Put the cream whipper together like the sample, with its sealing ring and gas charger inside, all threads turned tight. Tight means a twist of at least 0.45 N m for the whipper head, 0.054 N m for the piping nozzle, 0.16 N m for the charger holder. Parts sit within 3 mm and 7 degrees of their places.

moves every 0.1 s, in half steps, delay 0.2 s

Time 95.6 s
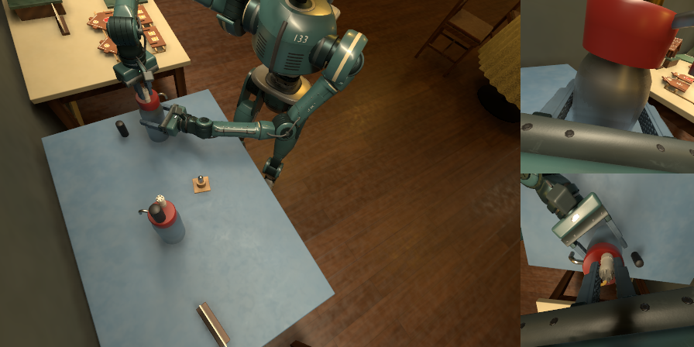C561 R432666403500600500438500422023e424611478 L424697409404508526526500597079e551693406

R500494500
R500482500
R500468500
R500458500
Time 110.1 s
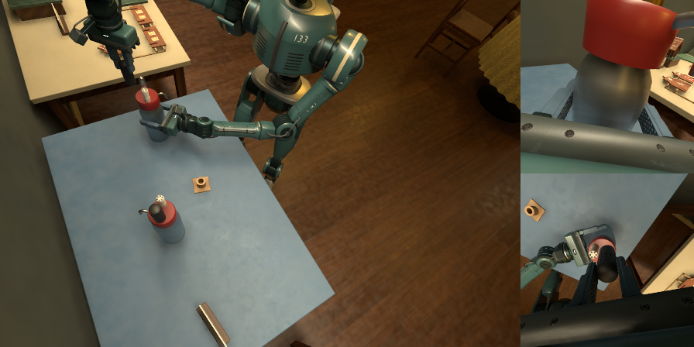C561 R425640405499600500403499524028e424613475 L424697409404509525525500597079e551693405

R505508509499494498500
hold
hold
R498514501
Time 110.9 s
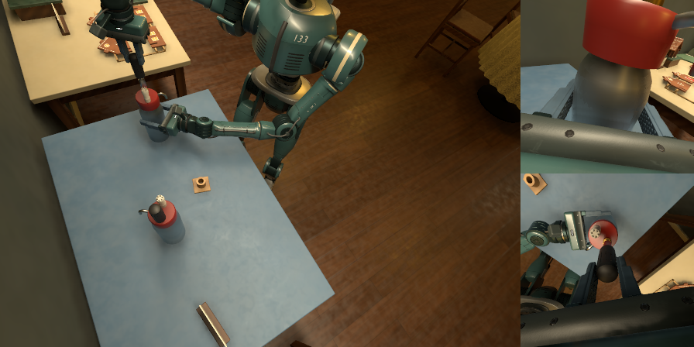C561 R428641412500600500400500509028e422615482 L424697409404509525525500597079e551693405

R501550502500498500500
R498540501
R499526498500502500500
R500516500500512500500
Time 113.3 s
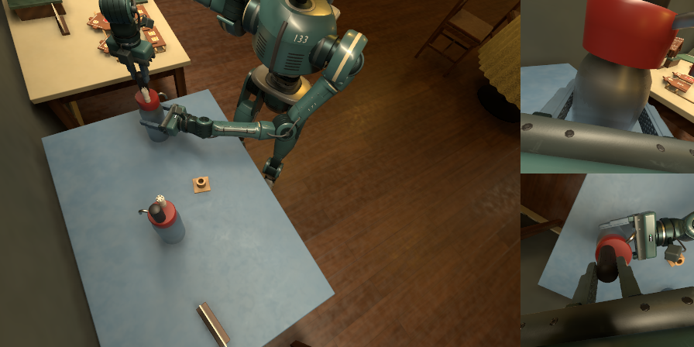C561 R428657412500600500594500466028e422615486 L424697409404509525525499597079e551693405

R499502498500614500500e504488502
R499502498500614500500
R499502498500614500500
R497502500500614500500
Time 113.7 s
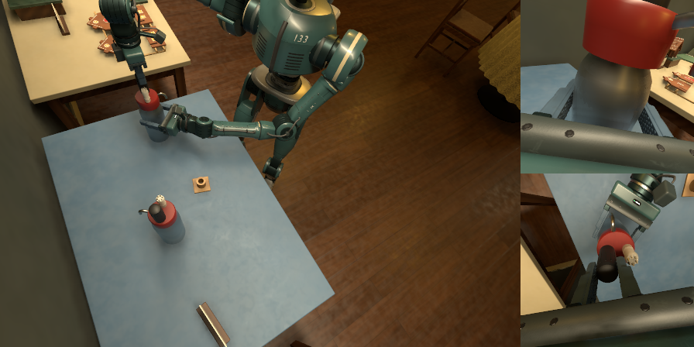C561 R428658412500600500536500407028e422613486 L424697409404509525525499597079e551693405

R497502500500612500500e504488502
R497502500500612500500
R499502498500610500500
R500502500500590500500
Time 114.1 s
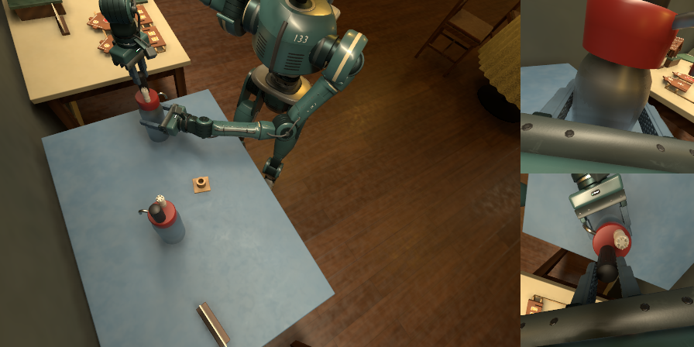C561 R428658412500600500453500411028e423611487 L424697409404509525525500597079e551693405

R500502500500564500500
R498502501500534500500
hold
hold
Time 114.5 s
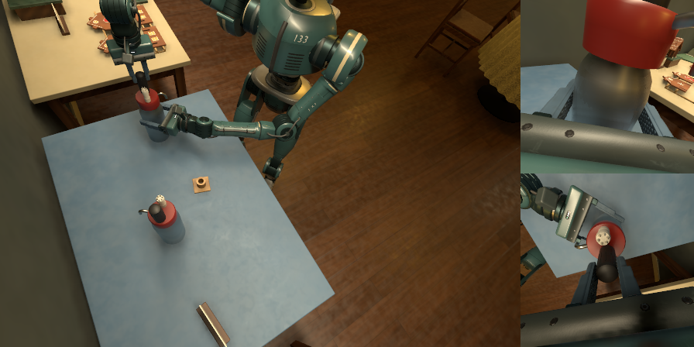C561 R428658412500600500411500455028e423610487 L424697409404509525525500597079e551693405

hold
R499502498500500500511
hold
hold
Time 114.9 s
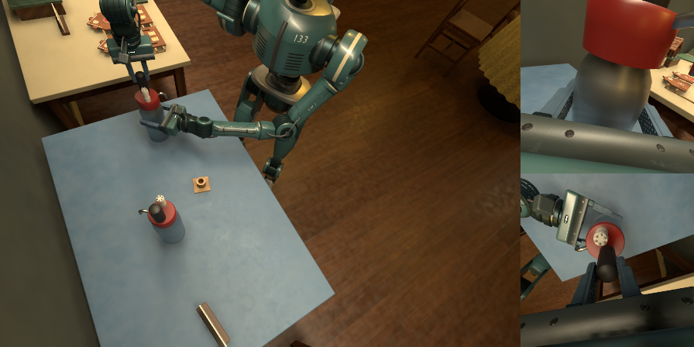C561 R428658412500600500407500464028e424610487 L424697409404509525525500597079e551693405

hold
R501498502500486500500
R500498500500464500500
R498498501500438500500e500498500
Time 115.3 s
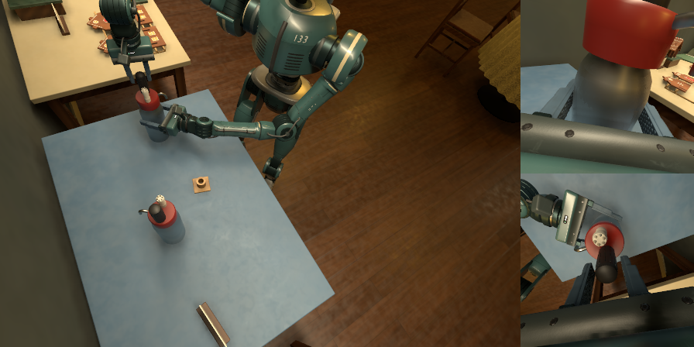C561 R428658412500600500407500464039e423610487 L424697409404509525525500597079e551693405

R498496501500410500500
R500496500500394500500
R500500500500388500500
R500502500500388500500
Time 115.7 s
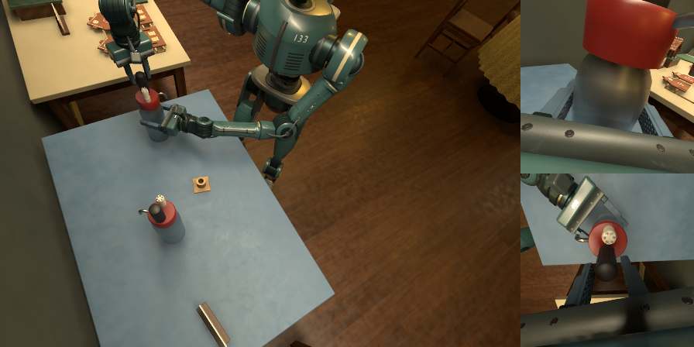C561 R428657412500600500432500427039e423610487 L424697409404509525525500597079e551693405

R500500500498388501500e498506501
R500500500498388501500
R500498500500388500500
R500500500500388500500
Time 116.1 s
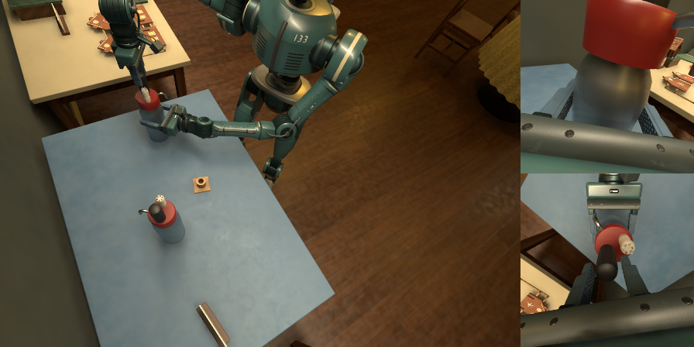C561 R428657412500600500509500400039e423613486 L424697409404509525525500597079e551693405

R500502500500388500500e498506501
R498502501500388500500
R500500500500386500500
R500500500500386500500
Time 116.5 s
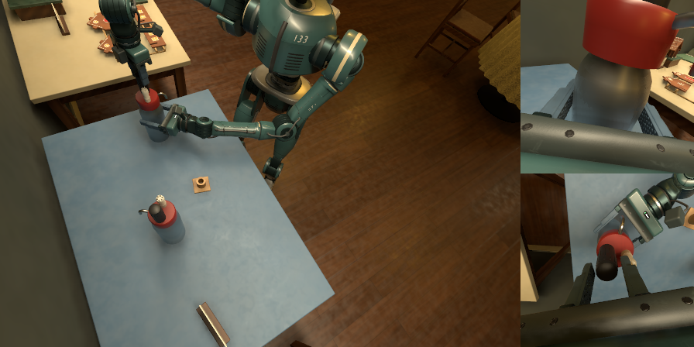C561 R428657412500600500580500440039e422614486 L424697409404509525525500597079e551693405

R500500500500388500500e498504501
R500500500500388500500
R500500500500388500500
R500500500500388500500
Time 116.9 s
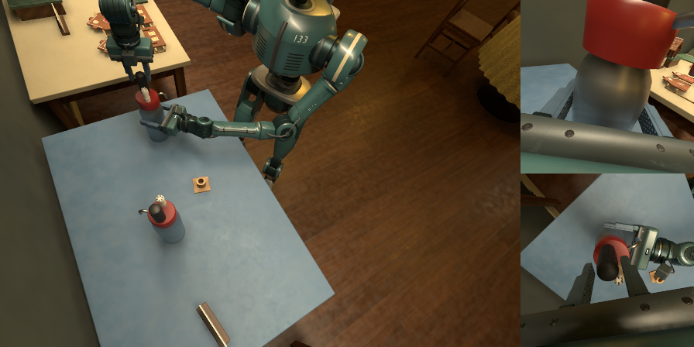C561 R428657412500600500598500521039e422616485 L424697409404509525525500597079e551693405

R500500500500388500500e498504501
R501500502500388500500
R501500502500388500500
R498500501500400500500
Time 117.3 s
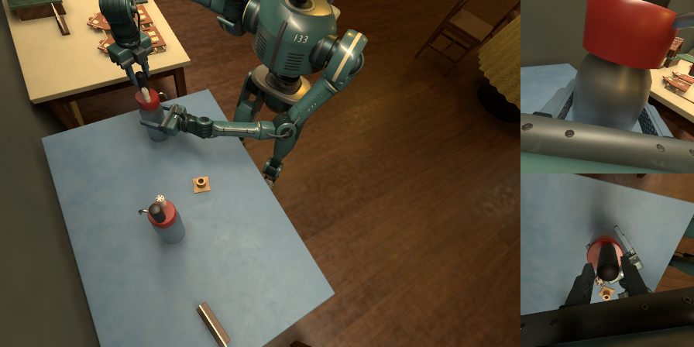C561 R428657412500600500549500587039e421618485 L424697409404509525525500597079e551693405

R497500500500424500500
R499500498500452500479
R500500500500480500500
hold
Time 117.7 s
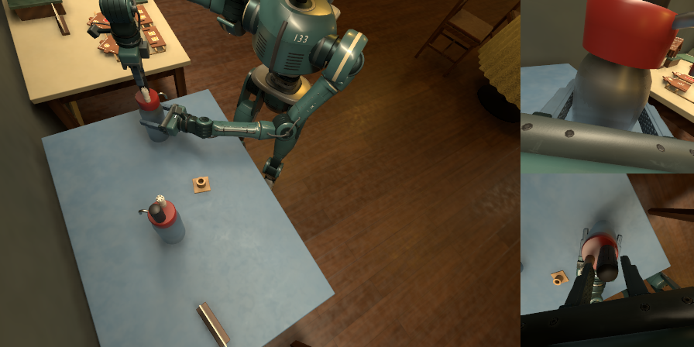C561 R428657412500600500478500598039e421619485 L424697409404509525525500597079e551693405

hold
R500500500
hold
R500500500500512500500e503490503
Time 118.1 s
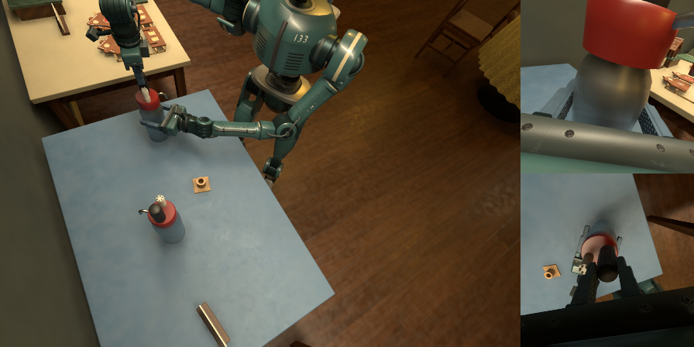C561 R428657412500600500470500595028e421620485 L424697409404509525525500597079e551693405

R500500500500534500500
R500500500500562500500
R500500500500592500500
R500500500500608500500
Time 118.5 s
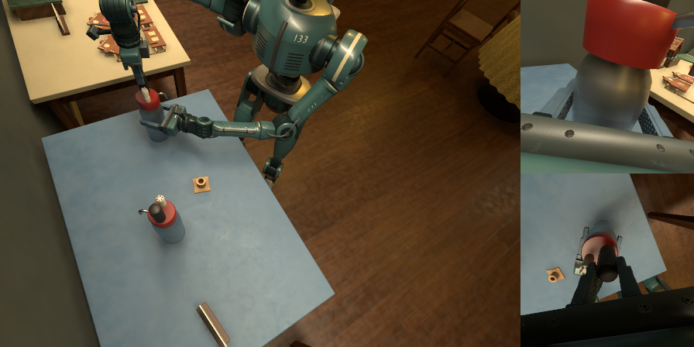C561 R428657412500600500481500598028e421618485 L424697409404509525525500597079e551693405

R500500500500612500500
R500500500500612500500e503490503
R500500500500612500500
R502500499500612500500
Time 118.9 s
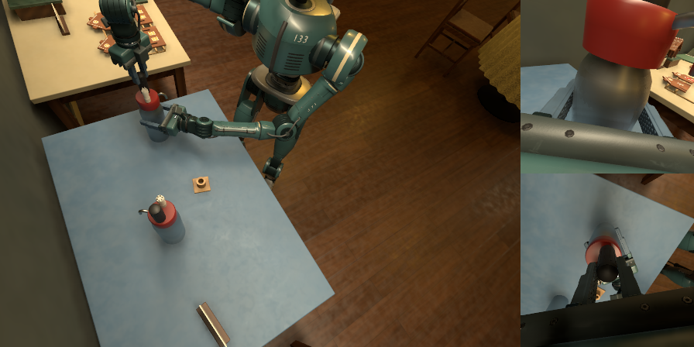C561 R428657412500600500554500584028e421618485 L424697409404509525525499597079e551693405

R500500500500612500500
R499500498500614500500e503488503
R499500498500612500500
R499500498500614500500
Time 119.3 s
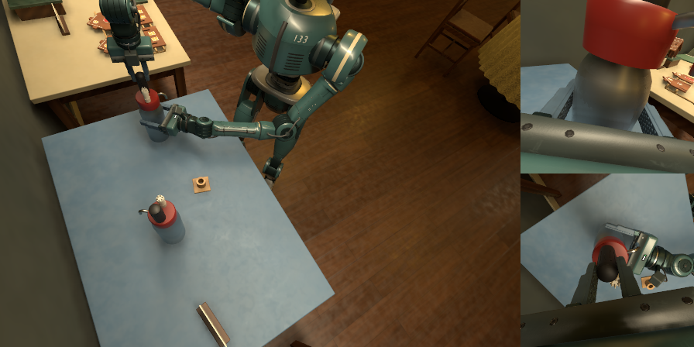C561 R428657412500600500599500516028e421617486 L424697409404509525525499597079e551693405

R500500500500614500500
R500500500498614501500e504488505
R499500498500612500500
R499500498500612500500
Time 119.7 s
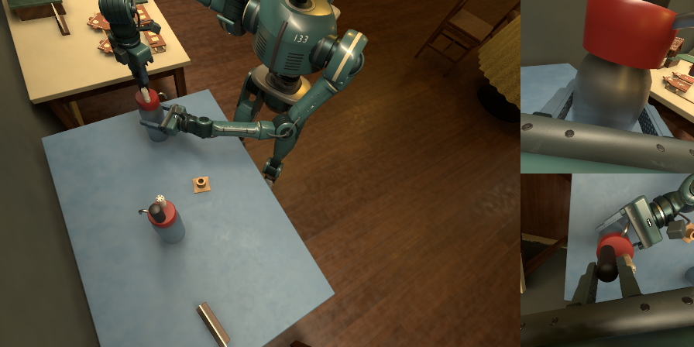C561 R428657412500600501583500444028e422615486 L424697409404509525525499597079e551693405

R499500498500612500500
R500500500500614500500e504488502
R497500500500614500500
R497500500500614500500
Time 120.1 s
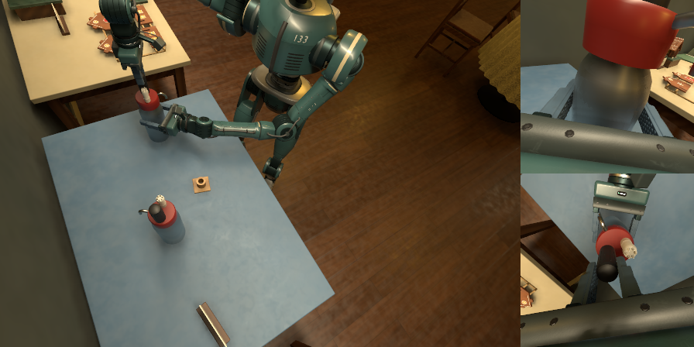C561 R428658412500600500503500400028e423613486 L424697409404509525525499597079e551693405

R498500501500612500500
R500500500501600502500e504488502
R500500500501578502500
R500500500500548500500
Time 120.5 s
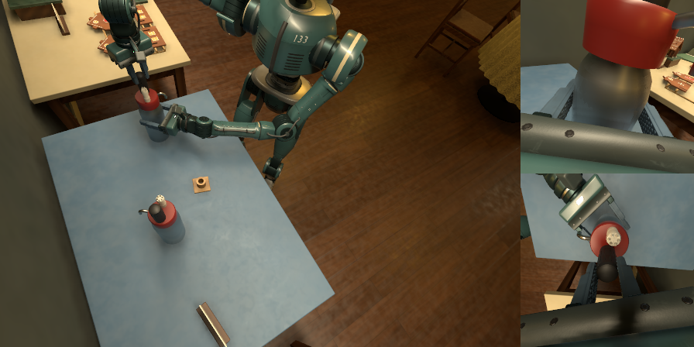C561 R428658412500600500427500432028e423611487 L424697409404509525525500597079e551693405

R498500501500520500500
hold
hold
R500500500500500500511
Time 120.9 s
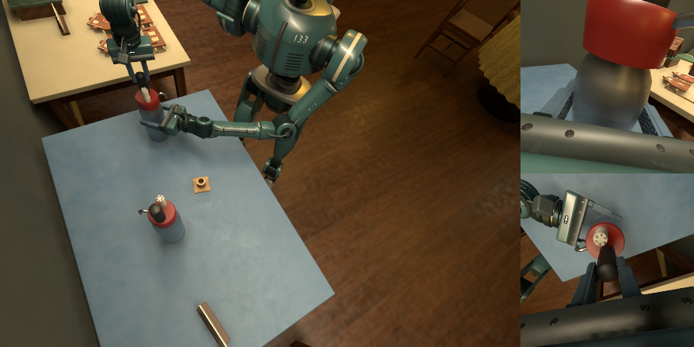C561 R428658412500600500406500465028e424610487 L424697409404509525525500597079e551693405

hold
hold
hold
R500500500500496500500
